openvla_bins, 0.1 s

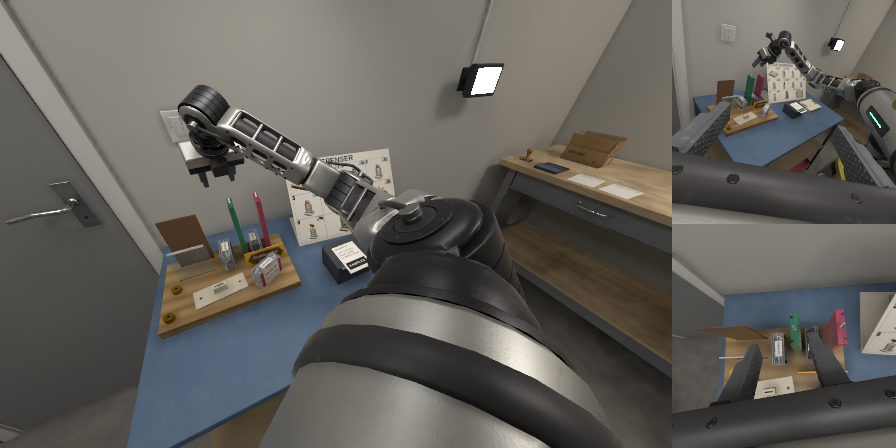R -291 -112 555, -35 36 86, 81 -35 47, 50. L -406 155 -103, 34 -42 84, 94 14 -31, 110. Base. Head -66 37. Camera 558, 0 -80 -60

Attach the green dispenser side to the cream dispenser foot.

126 132 139 125 137 131 116 128 128 128 128 128 128 255 128 128 128 128 128
